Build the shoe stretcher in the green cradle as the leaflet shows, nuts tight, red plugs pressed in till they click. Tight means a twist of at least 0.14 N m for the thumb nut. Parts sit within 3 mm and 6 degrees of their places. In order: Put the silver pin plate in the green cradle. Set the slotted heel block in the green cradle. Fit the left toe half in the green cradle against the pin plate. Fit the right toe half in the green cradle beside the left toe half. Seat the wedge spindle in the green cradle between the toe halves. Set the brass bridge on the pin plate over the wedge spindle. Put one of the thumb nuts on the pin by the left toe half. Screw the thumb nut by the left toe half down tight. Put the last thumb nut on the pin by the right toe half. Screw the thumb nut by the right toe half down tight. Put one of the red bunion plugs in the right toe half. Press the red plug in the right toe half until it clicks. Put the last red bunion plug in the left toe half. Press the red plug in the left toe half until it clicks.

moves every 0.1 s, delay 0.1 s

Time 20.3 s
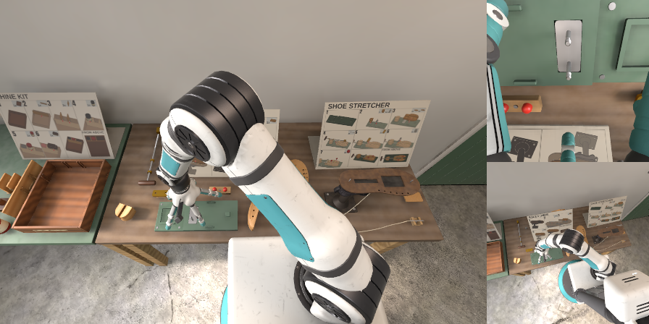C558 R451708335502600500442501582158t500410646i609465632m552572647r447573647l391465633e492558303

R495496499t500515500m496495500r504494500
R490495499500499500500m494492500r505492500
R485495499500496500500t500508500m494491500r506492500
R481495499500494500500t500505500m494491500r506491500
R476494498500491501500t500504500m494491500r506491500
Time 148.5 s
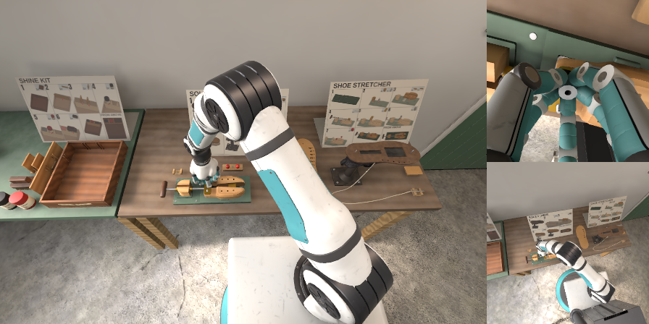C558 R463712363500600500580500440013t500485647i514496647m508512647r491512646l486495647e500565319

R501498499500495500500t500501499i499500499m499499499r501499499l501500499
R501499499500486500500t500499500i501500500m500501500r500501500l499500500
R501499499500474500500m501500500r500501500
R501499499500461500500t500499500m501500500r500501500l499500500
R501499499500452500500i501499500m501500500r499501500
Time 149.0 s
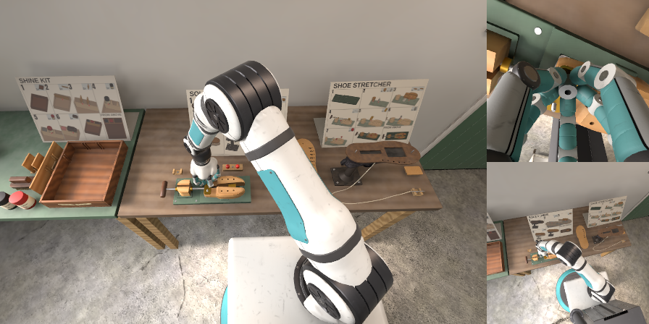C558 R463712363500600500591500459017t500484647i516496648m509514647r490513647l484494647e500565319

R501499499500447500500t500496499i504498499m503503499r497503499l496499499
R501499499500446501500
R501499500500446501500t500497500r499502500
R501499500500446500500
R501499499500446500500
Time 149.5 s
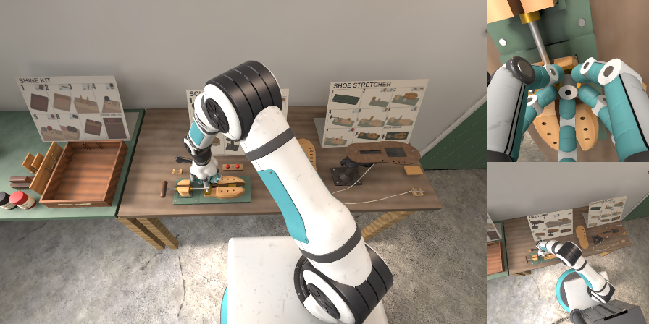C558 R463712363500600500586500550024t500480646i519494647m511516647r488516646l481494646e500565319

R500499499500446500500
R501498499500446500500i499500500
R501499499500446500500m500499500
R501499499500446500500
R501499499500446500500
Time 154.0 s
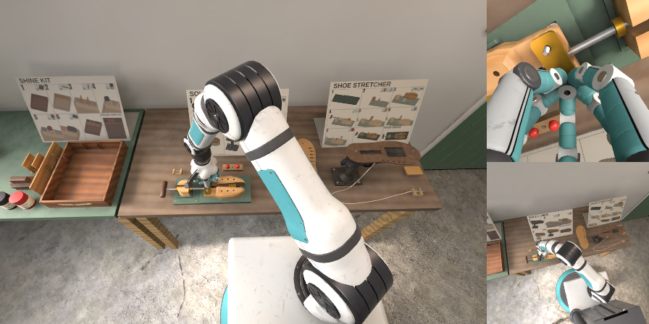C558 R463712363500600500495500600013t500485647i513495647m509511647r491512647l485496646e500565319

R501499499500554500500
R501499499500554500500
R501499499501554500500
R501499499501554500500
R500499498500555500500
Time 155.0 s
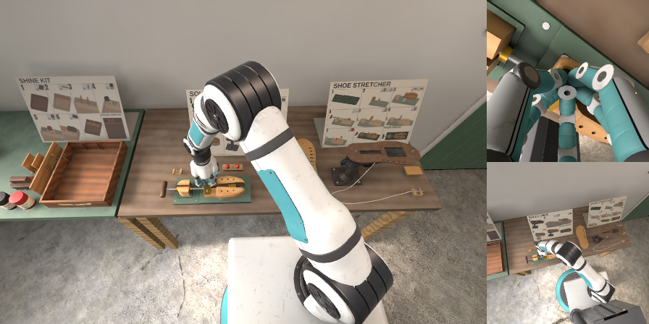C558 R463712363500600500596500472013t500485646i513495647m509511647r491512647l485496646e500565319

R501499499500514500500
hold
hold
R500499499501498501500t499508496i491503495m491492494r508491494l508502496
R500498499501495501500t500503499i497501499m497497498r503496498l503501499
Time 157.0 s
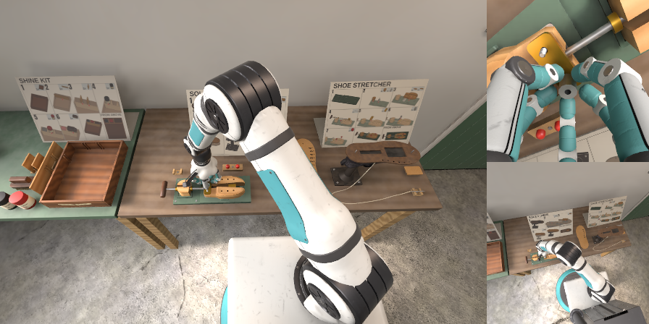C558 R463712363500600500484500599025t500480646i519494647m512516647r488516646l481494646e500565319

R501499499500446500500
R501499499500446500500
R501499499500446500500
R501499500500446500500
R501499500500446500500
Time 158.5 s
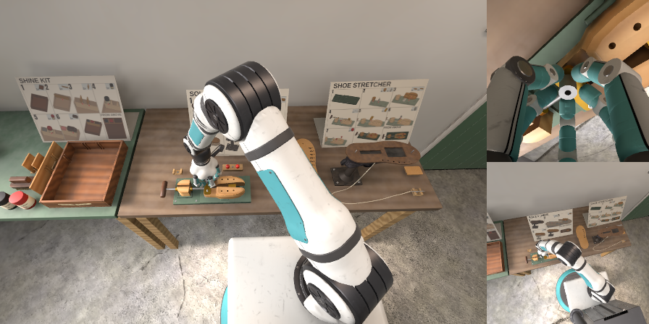C558 R463712363500600499504499400025t500480646i519494647m512516647r488516646l481494646e500565319

R501499499501475500500i495502500m497496500r503496500
R501499499500491500500t500505500i496501500m497496500r503496500l504502500
R501499499500507500500t500505500i501500500m500501500r503496500l504502500
R501499499500521500500t500502499i497501498m498497498r502498498l502501499
R501500499500534500500t500504497i493503496m496493496r505493495l507502496
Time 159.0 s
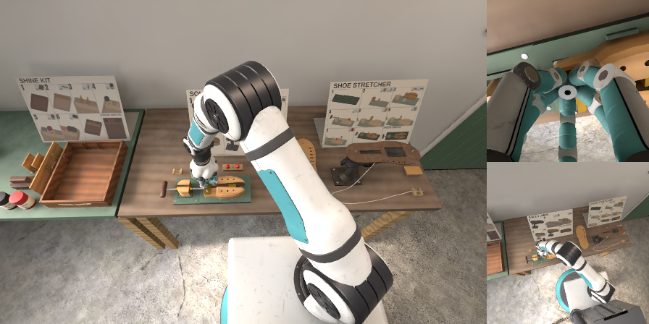C558 R463712363500600500537500407016t500485647i515495647m509513647r490513648l484495647e500565319

R501500499500546500500t500507495i488504493m492489493r506490492l510503493
R501499499500552501500t500506496i490504495m493491494r505491494l509502495
R501499499500553500500t500507496i489504494r505490494l509503495
R501499500500552500500t500508496i488505494m492491494r506490494l510503495
R500499500500551500500l510503494
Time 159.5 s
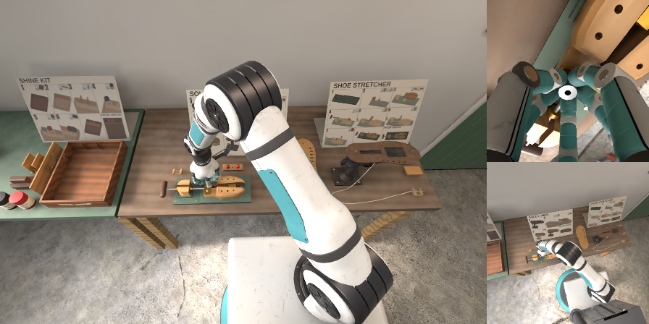C558 R463712363500600500458500409014t500485646i514495646m509512646r491513646l486495646e500565319

R500498499501552500500
R500499499501552500500
R501499499500552500500
R501499500500552500500
R501499500500552500500
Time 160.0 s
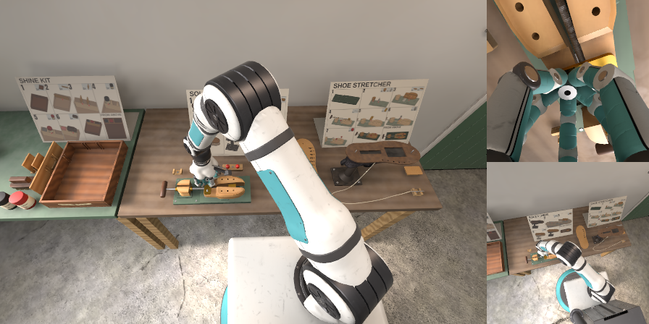C558 R463712363500600500402500483014t500485646i514495646m508512646r491512646l486495646e500565319

R501499499500552500500
R501499499500553501500
R501499499500553500500m494490493r506489493
R501499499500554500500
R501499499500554500500
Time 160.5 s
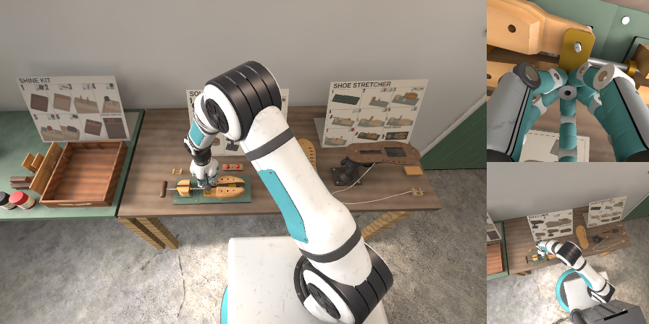C558 R463712363500600500424500565014t500485646i514495646m508512646r491512646l486495646e500565319

R501499499500554500500
R501499499500554500500
R501499499501554500500
R501499499501554500500
R501499499500554500500
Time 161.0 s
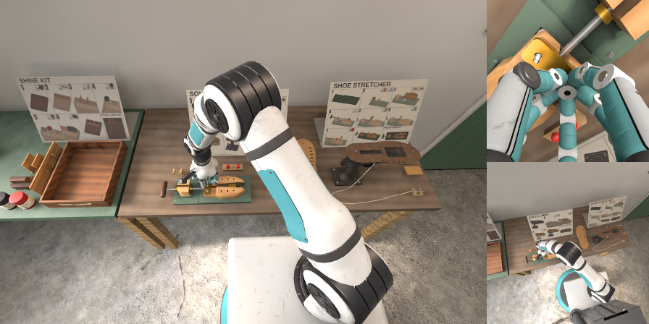C558 R463712363500600500523500597014t500485646i514495646m508512646r491512646l486495646e500565319

R501499499500554500500
R501499499500554500500
R501499499500554500500
R501499499500555500500
R500499499500555500500
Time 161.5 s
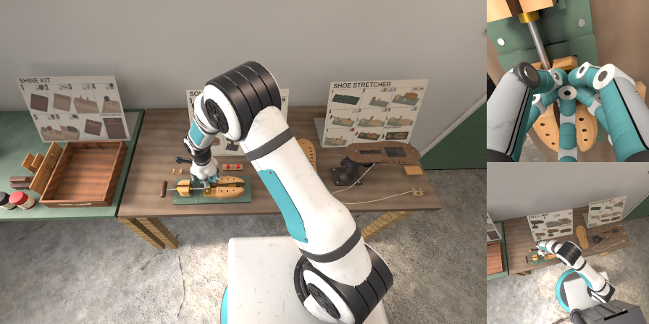C558 R463712363500600500594500533014t500485646i514495646m508512646r491512646l486495646e500565319

R500499498500554500500
R500499499501547500500
R501499499501537500500
R501498499500523500500
Rt500508495i489505493m494491494r505489494l510504494
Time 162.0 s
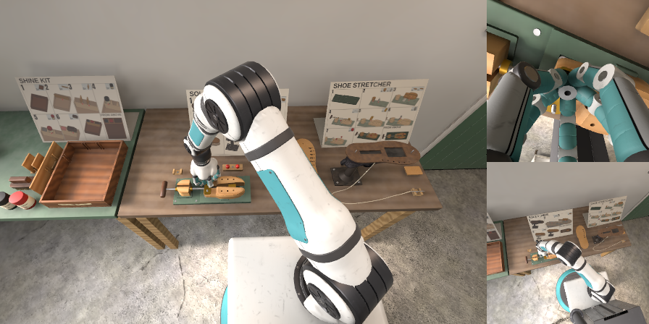C558 R463712363500600500585500447014t500485646i514496646m509512646r491512646l486495646e500565319

hold
hold
R500498499500499500500t500505498i493503496m497494497r503493497l506502497
R500498499500495500500t500501500i499500500m500499500r501499500l501500500
R501498499500486500500t500499500i500499500m501500500r500501500l499500500
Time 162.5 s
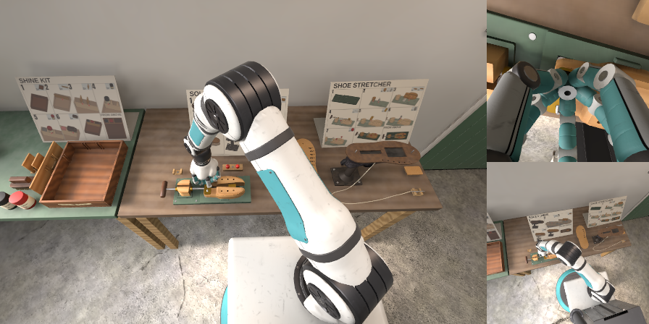C558 R463712363500600500581499441014t500485646i514496646m508512646r491512646l486495646e500565319

R501499499500475501500i501500500
R501499499500462501500t500499499m501500499r500501499l499500499
R501499499500453500500i501500499m501501499r499501499
R501499499500449500500t500497500i503499500m502502500r498502500l497499500
R501499499500448500500m501502500
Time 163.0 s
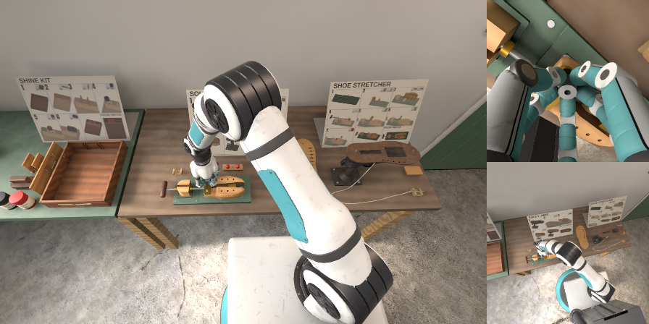C558 R463712363500600500600500491018t500483646i516496647m510514646r490514646l484494646e500565319

R501499499500448500500l498500500
R501499499500448500500i502499500m501501500r500501500
R501499500500448501500i501499500r500501500l500501500
R501499500500448501500l499500501
R501499499500448500500t500499500
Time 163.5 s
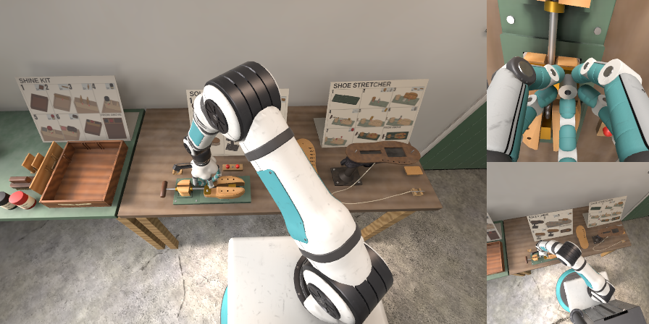C558 R463712363500600500571500570023t500481646i519494647m511515646r488515647l482494646e500565319

R501499499500448500500
R501499499500448500500
R501499499500448500500
R501498499500448500500
R501498499500448500500
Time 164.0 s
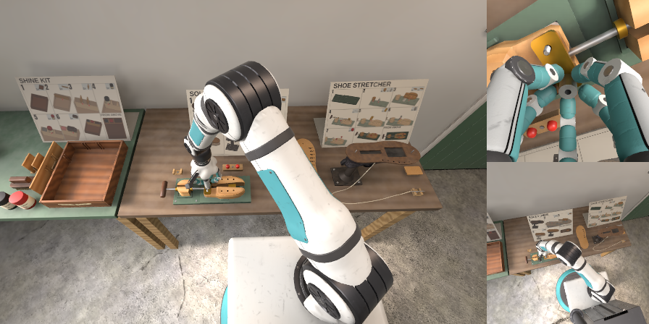C558 R463712363500600500473500596024t500480646i519494647m512516646r488516647l481494647e500565319

R501499499500448500500
R501499499500448500500
R500499499500448500500
R501499499500448500500
R501499499500448500500
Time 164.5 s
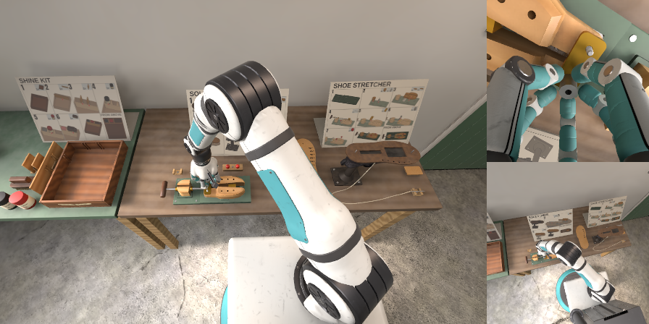C558 R463712363500600500405500532024t500480646i519494647m512516646r488516647l480494647e500565319

R501499500500448500500
R501499500500448500500
R501499499500448500500
R501499499500448501500
R500499499500448501500
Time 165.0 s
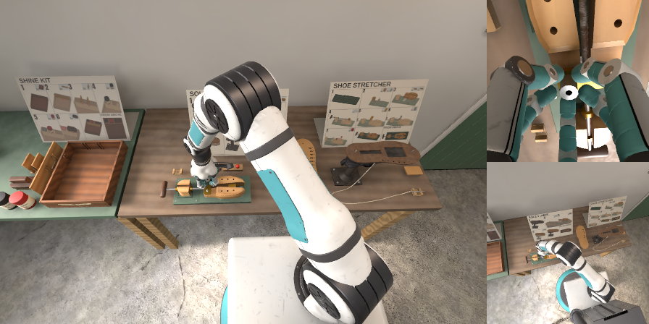C558 R463712363500600500420500440024t500480646i519494647m512516646r488516647l480494647e500565319

R501499499500448500500i499500500r500499500l501500500
R501499499500454500500t500503500i496501500m498497500r503497500l504502500
R501498499500462500500t500504500i495502500r503496500l505502500
R501498499501476500500i495502500r503496500l505502500
R501499499501492500500t500504501i495502500m497496501r503495500l506502500
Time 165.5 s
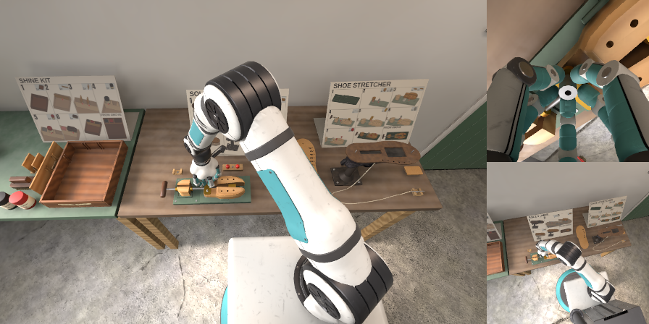C558 R463712363500600499494499400020t500482646i517495647m511514646r490514647l483495647e500565319

R501499499500509500500t500504500i499500499m497496500r500500499l501500499
R501499499500522500500t500505500m500500499r500500499
R501500499500535501500t500503498i494502497m497496497r504494497l506502497
R501500499500545501500t500505497i489504495m494493495r507490495l512504495
R501499499500551500500t500508494i485506492m491489492r510486491l515505492
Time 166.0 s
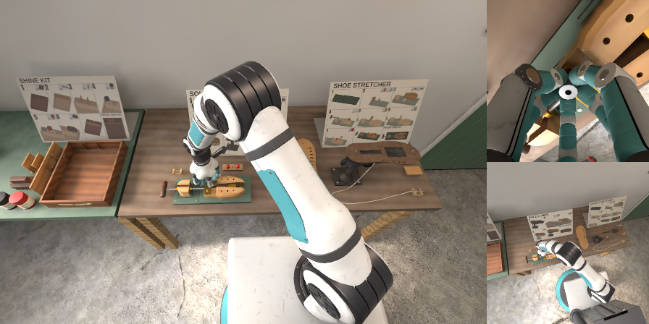C558 R463712363500600500472500404016t500485647i515495647m510513647r490514647l485495647e500565319

R501499499500552500500r509487492l514504493
R501500499500552500500
R501499499500552500500l513504493
R501499499500551500500m491491493
R501499499500551500500
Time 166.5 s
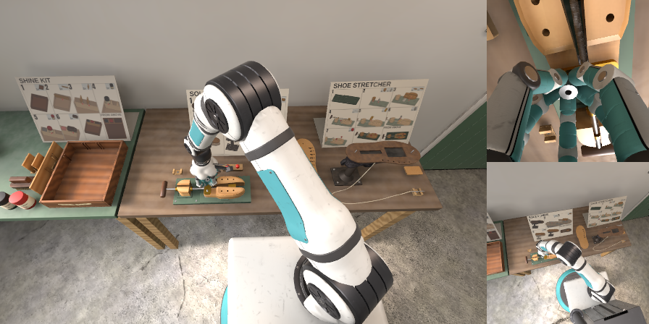C558 R463712363500600500409500458014t500485646i514495647m510512646r491512647l487495647e500565319

R501499499500552500500
R501499499500552500500
R500499499500552500500
R500499500500552500500
R501499500500552500500
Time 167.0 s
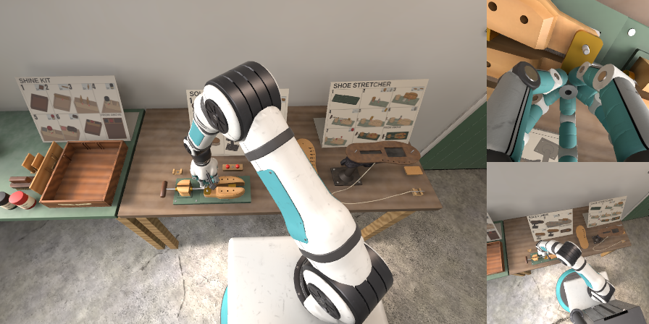C558 R463712363500600500419500558014t500485646i514495647m509512646r491512647l487495647e500565319

R501499500500552501500
R501499499500553501500
R501499499500554500500
R500499499500554500500
R500499499500554500500
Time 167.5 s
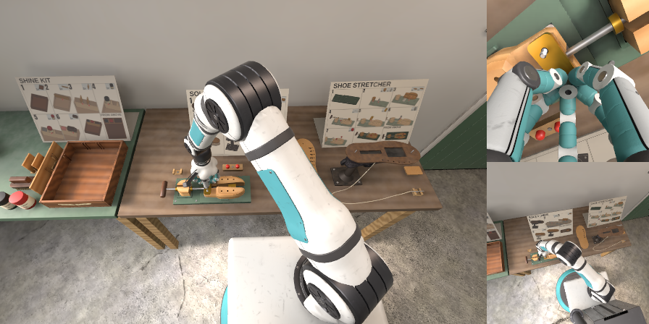C558 R463712363500600500503500600014t500485646i514495647m509512646r491512647l487495647e500565319

R501499500500555500500
R501499500500555500500
R501499499501554500500
R501499499501552500500
R501499499500545500500i488509492m489493493r506487492l514501492
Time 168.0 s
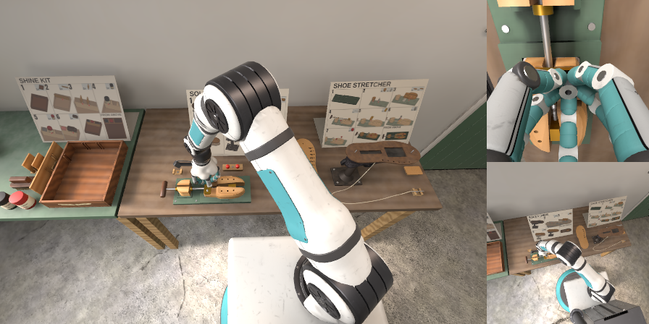C558 R463712363500600500586500551014t500485646i513494647m511511646r493513647l486497647e500565319

R501499499500534500500m487494493r505486492l515499492
R501499499500519500500i489511493m486495494r504485492l515497493
hold
Ri489513492r503484492l515495492
Rm485495493
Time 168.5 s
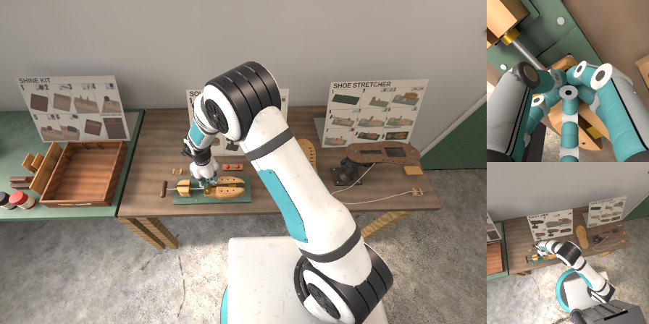C558 R463712363500600500600500503014t500486646i513493647m512510646r494513647l486499647e500565319

Rt501509495i487514490m483493491r504482490l518496490
R500499499500503500500t501511494i484515488m482490489r506480488l521497489
R500499499500506500500t501511494r506479488
R500499499501513501500t501511494r506479487l521497488
R501499499501521501500t501511494i484515488m482490489l522497488
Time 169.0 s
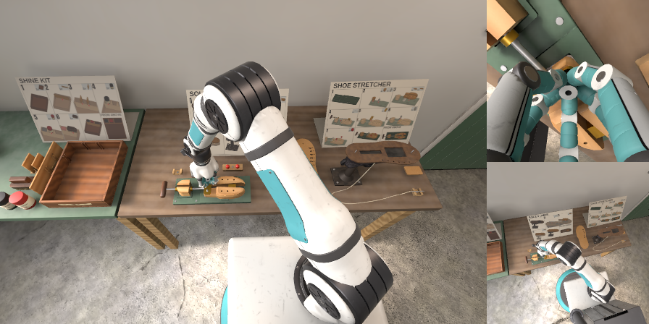C558 R463712363501600499600499499013t500486646i513494647m510511646r493513647l486497647e500565319

R501499499500526500500
R500500499500528500500
R501500499500529500500t501510494i485516488m482490488l518505489
R501499498500527500500t501510494r505477487l517507489
R501500498500516500500t500511494i489515490m483488488l514514489
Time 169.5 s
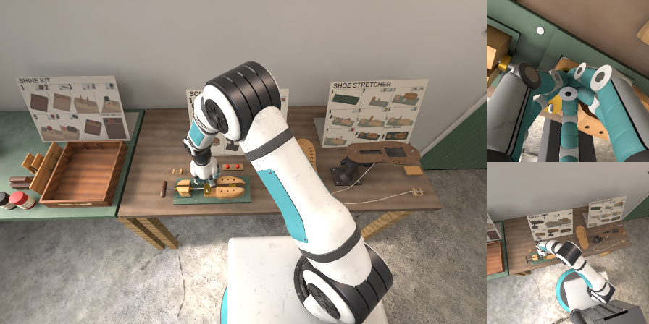C558 R463713364500600500590500456014t500487645i512494646m510511646r493515647l491489645e500565319

R501500497500506500500t500510494m483489489r503475486l516511489
Ri488510491m484491490r503474486
Ri488509491l517510488
Ri488509492m483491490
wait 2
R501499499i488508492m483492490l518510488
hold
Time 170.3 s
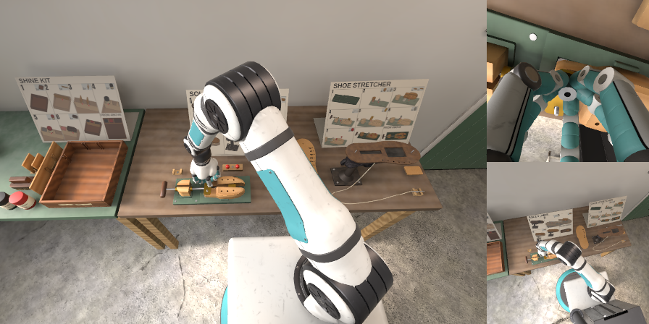C558 R463713364500600500582500443013t500487645i513499646m509511646r494515647l489490646e500565319

hold
Ri489507492m483492490l518510487
R501499499
hold
Ri489506493r503474486l519510487
hold
R501499499l518511487
Rl517511487
Rm485492491
Rt500510493i490506494l517512487
Ri490505494
Rt500505497i495503497m493496496r504488494l508507495
Rt500499500i500501500m499500500r501500500l497501501
Rt500498500i501500500m500501500r499500500
Rm500501500r499500500l497501501
Rt500498500i501500500l497501500
Rm500501500r498500500l498500500
Rt500496500i505499499m502504499r496503499l496498499
